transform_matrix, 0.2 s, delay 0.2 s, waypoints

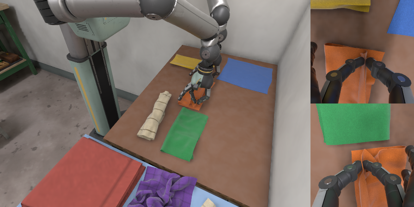R 545 -34 839, -2 -15 -99, -100 0 2, 0, tips 0 -7 145, 23 78 145, 0 6 148, -23 78 145. L 538 176 837, -1 1 -100, 100 0 -1, 0, tips 0 14 145, 23 -80 144, 0 -3 148, -23 -90 139. Base. Camera 659 -670 1429, -33 63 -70, 89 45 -2
right matrix: -0.001 -1.000 -0.018 0.545 -0.988 0.003 -0.151 -0.034 0.151 0.017 -0.988 0.839; gripper: 0.000; thumb: 0.000 -0.007 0.145; index: 0.023 0.078 0.145; middle: 0.000 0.006 0.148; ring: -0.023 0.078 0.145
left matrix: 0.001 1.000 -0.014 0.538 1.000 -0.001 0.009 0.176 0.009 -0.014 -1.000 0.837; gripper: 0.000; thumb: 0.000 0.014 0.145; index: 0.023 -0.080 0.144; middle: 0.000 -0.003 0.148; ring: -0.023 -0.090 0.139
base: 0.000 0.000 0.000

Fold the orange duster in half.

right matrix: -0.002 -1.000 -0.011 0.556 -0.986 0.004 -0.164 -0.033 0.164 0.011 -0.986 0.835; thumb: 0.000 0.005 0.139; middle: 0.000 -0.014 0.137
left matrix: 0.000 1.000 -0.009 0.543 1.000 0.000 0.010 0.176 0.010 -0.009 -1.000 0.837; thumb: 0.000 0.008 0.142; middle: 0.000 0.009 0.142; ring: -0.023 -0.089 0.140
